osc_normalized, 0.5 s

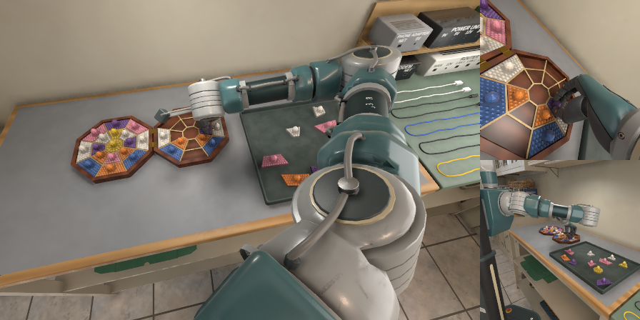R 493 -302 836, 0 -5 -100, 88 -47 2, 8, tips 14 35 124, 24 58 125, 5 57 125, -10 43 56, -22 42 51. Base. Head -46 57. Camera 100 -56 1344, 37 -39 -84, -72 -69 0

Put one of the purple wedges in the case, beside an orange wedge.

[-0.008, -0.009, -0.004, 0.049, -0.041, -0.003, 1.00, -0.002, -0.026, 0.006, 0.001, 0.016, 0.008, 0.000, 0.017, 0.006, 0.000, 0.000, 0.000, 0.000, 0.000, 0.000, 0.000, 0.000, 0.001, 0.000, 0.000]
